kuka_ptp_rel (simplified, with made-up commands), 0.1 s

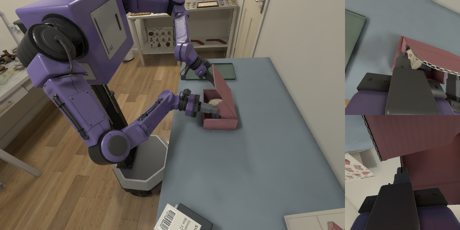R joints 30 33 99 104 -74 90 77, 517 -93 119, 98 -8 -17, 9 99 7, 2. L joints 76 37 73 114 -129 -88 129, 519 94 136, 67 3 -74, 12 -99 6, 2. Torso joints 835. Base. Camera 446 -588 623, -16 66 -73, 99 13 -10

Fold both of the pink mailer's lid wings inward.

R: PTP_REL {A1 -0.30, A2 -0.66, A3 -0.49, A4 -1.61, A5 -2.51, A6 0.84, A7 1.06}
R: GRIP(0.0)
L: PTP_REL {A1 -0.67, A2 -0.17, A3 -0.65, A4 0.10, A5 -2.16, A6 -0.77, A7 1.56}
L: GRIP(0.0)
